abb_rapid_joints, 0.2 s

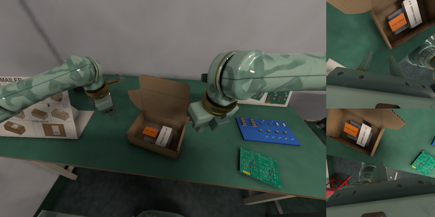R joints 111 33 -94 127 124 -100 100, 379 -83 1032, 12 7 -99, 42 -91 -1, 0. L joints 77 56 -67 115 120 -112 35, 451 240 968, 4 -13 -99, -84 -54 3, 45. Torso joints 314. Base. Camera 155 9 1350, 68 7 -73, 11 -99 0
T_ROB_R: MoveAbsJ [110.7,32.8,-93.8,127.1,123.5,-99.5,100.3], vmax, fine, tool0;
T_ROB_R: g_MoveTo 0.0;
T_ROB_L: MoveAbsJ [76.8,56.1,-67.2,114.8,120.0,-112.0,35.0], vmax, fine, tool0;
T_ROB_L: g_MoveTo 45.3;
Set_torso [314.0];
Set_base [0.0,0.0,0.0];

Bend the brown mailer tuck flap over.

T_ROB_R: MoveAbsJ [110.8,32.6,-93.8,127.0,123.6,-99.5,100.4], vmax, fine, tool0;
T_ROB_L: MoveAbsJ [76.7,56.2,-67.1,114.8,119.9,-111.9,34.8], vmax, fine, tool0;
Set_base [-9.7,45.3,-3.0];
